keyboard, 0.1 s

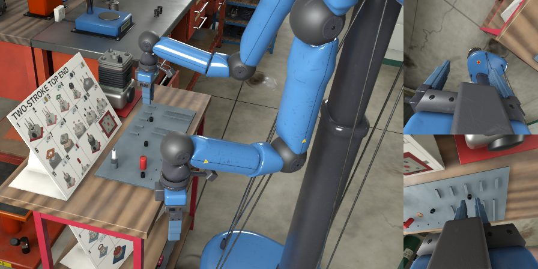R -122 878 1429, 0 100 0, 24 0 97, 21. L -3 835 799, 0 100 0, -13 0 99, 94. Base. Camera 1775, 5 58 81, 100 -8 0

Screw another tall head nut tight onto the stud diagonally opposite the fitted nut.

R> d4 f7 s2 q6
